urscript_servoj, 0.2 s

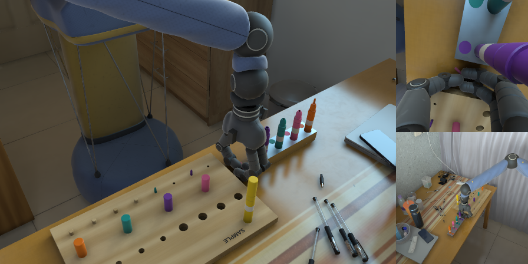R joints 101 14 -116 82 -69 14 146, 857 -7 1, 0 0 -100, 98 22 0, 0, tips 0 -9 157, 15 8 159, -15 6 159. Torso joints 552. Base. Camera 1369 -461 686, -65 42 -64, 54 84 0
servoj([1.7699, 0.2411, -2.0193, 1.4307, -1.2035, 0.2394, 2.5413])
rq_move(255)
set_thumb([0.000, -0.009, 0.157])
set_index([0.015, 0.008, 0.159])
set_middle([-0.015, 0.006, 0.159])
set_torso([0.552])
set_base([0.000, 0.000, 0.0000])

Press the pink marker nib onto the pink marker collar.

set_thumb([0.000, -0.007, 0.157])
set_index([0.015, 0.006, 0.158])
set_middle([-0.015, 0.005, 0.159])
set_base([0.000, 0.000, -0.0003])
